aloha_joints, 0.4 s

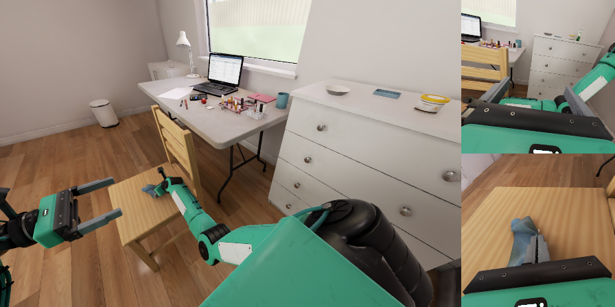R joints 36 -14 13 53 11 -38 142, 843 -105 467, 76 29 -58, 35 -94 0, 2. L joints 30 20 -18 118 -80 70 -39, 495 23 852, -3 -100 -8, -100 3 -2, 110. Torso joints 374. Camera 120 -54 1178, 60 -50 -62, -64 -77 0
[0.527, 0.356, -0.322, 2.051, -1.405, 1.214, -0.676, 1.00, 0.626, -0.241, 0.230, 0.923, 0.199, -0.667, 2.478, 0.02, 0.374]

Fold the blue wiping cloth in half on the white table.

[0.527, 0.356, -0.323, 2.050, -1.405, 1.214, -0.675, 1.00, 0.736, -0.224, 0.249, 0.731, 0.192, -0.575, 2.485, 0.00, 0.374]
